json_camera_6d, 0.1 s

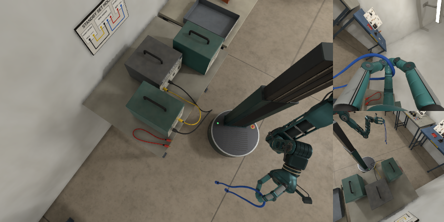R 374 345 661, -80 59 -5, -56 -78 -27, 0, tips 0 -6 153, 6 3 152, -5 3 151. Base. Camera 2102, -3 -29 -96
{"arm": {"position": [0.374, 0.345, 0.661], "rotation": [0.197, 0.191, -0.962, -0.561, -0.783, -0.270], "gripper": 0.000, "thumb": [0.000, -0.006, 0.153], "index": [0.006, 0.003, 0.152], "middle": [-0.005, 0.003, 0.151]}, "base": [0.000, 0.000, 0.000]}

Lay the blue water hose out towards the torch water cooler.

{"arm": {"position": [0.373, 0.345, 0.661], "rotation": [0.197, 0.192, -0.961, -0.561, -0.783, -0.271], "gripper": 0.042, "thumb": [0.000, 0.025, 0.131], "index": [-0.030, -0.016, 0.119], "middle": [0.026, -0.015, 0.121]}, "base": [-0.018, 0.000, 0.023]}
